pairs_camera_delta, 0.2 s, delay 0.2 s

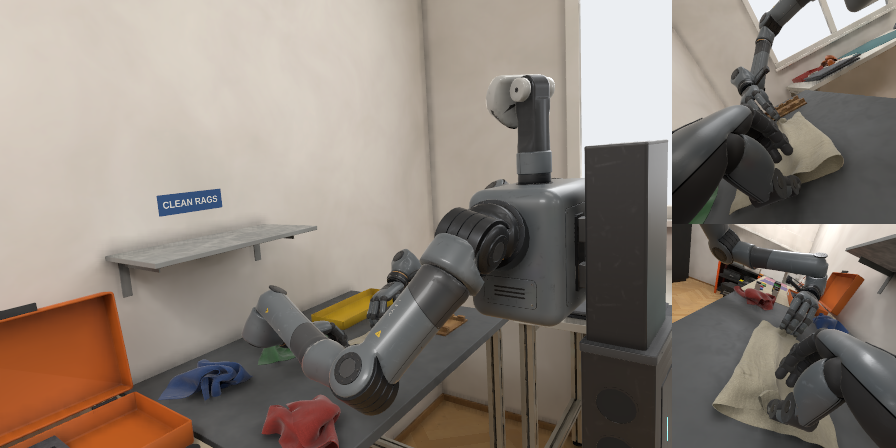R 153 289 1281, 5 96 -28, -79 -13 -60, 26, tips 17 25 123, 25 68 124, 6 68 125, -14 68 121. L 5 327 1123, 53 80 27, -57 57 -58, 26, tips 17 -25 123, 25 -68 125, 6 -68 124, -14 -68 121. Base. Camera 502, -8 -99 -13

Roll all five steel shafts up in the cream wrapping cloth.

R: position x=+5 y=-16 z=+8 rotation rx=+1.0 ry=+0.0 rz=-1.0 grip=+2 thumb thumb_x=+0 thumb_y=+0 thumb_z=+0 index index_x=+0 index_y=+1 index_z=+0 middle middle_x=+0 middle_y=+1 middle_z=-1 ring ring_x=+0 ring_y=+1 ring_z=+0 | L: position x=-15 y=-10 z=-8 rotation rx=-1.5 ry=+0.0 rz=+1.2 grip=+1 thumb thumb_x=+0 thumb_y=+1 thumb_z=+0 index index_x=+0 index_y=-1 index_z=+0 ring ring_x=+0 ring_y=-1 ring_z=-1 | base forward=+0 left=+0 turn_left=+0.0
